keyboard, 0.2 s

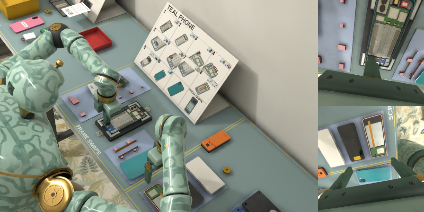R 118 1044 682, 0 100 0, -79 0 -61, 110. L -82 1114 934, 0 100 0, 60 0 -80, 0. Base. Camera 1145, 7 74 67, 99 -10 0

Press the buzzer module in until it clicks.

L> d1 r9 w2 q2 z21
